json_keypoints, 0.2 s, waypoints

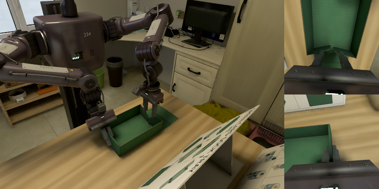R 518 -101 830, 64 -1 -77, -2 -100 0, 6. L 510 116 871, 1 -1 -100, -100 3 -1, 47. Base. Camera 962 -340 1395, -62 55 -56, 65 76 3
{"right": {"points": [440.8, -100.1, 922.2, 518.0, -88.4, 830.2, 517.5, -114.5, 830.1]}, "left": {"points": [508.6, 117.0, 990.5, 476.5, 116.8, 870.2, 543.0, 114.7, 870.8]}, "base": [0.0, 0.0, 0.000]}

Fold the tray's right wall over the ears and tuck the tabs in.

{"right": {"points": [442.6, -100.0, 911.7, 519.7, -87.4, 819.7, 519.3, -113.8, 819.6]}, "left": {"points": [507.8, 118.4, 979.6, 473.5, 119.5, 859.7, 541.4, 117.4, 859.5]}, "base": [0.0, -0.2, -0.001]}
